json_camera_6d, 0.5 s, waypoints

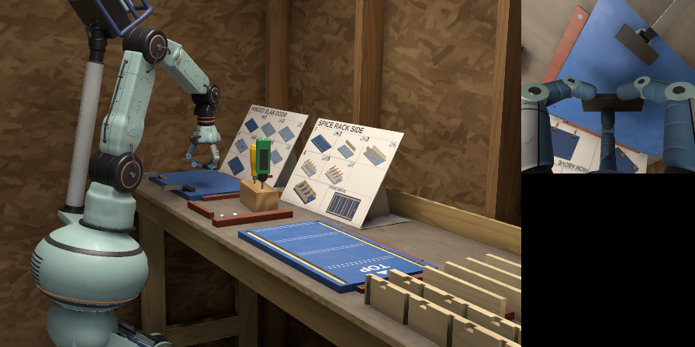R -183 -17 2454, 0 98 20, -56 -17 81, 29, tips 0 -24 131, 19 9 131, -20 11 132. Base. Camera 548, 0 -98 -19
{"arm": {"position": [-0.183, -0.017, 2.454], "rotation": [-0.825, 0.110, -0.554, -0.565, -0.165, 0.809], "gripper": 0.029, "thumb": [0.000, -0.024, 0.131], "index": [0.019, 0.009, 0.131], "middle": [-0.020, 0.011, 0.132]}, "base": [0.000, 0.000, 0.000]}

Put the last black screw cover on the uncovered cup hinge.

{"arm": {"position": [-0.182, -0.017, 2.453], "rotation": [-0.825, 0.110, -0.554, -0.565, -0.166, 0.809], "gripper": 0.014, "thumb": [0.000, -0.022, 0.130], "index": [0.015, 0.009, 0.130], "middle": [-0.015, 0.008, 0.130]}, "base": [0.007, 0.040, 0.000]}
